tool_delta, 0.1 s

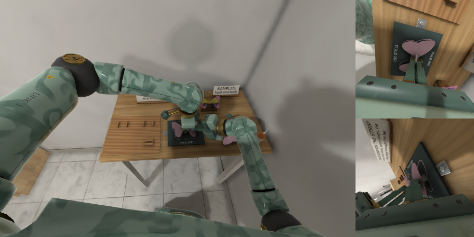R 76 521 338, -74 56 37, 50 83 -26, 0. L 36 499 333, -1 99 14, -5 -14 99, 4. Base. Head 7 53. Camera 559, 0 80 60, 100 0 0

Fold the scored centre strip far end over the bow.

R500501500500500500503 L500499500500500500540 B500500500 E499500
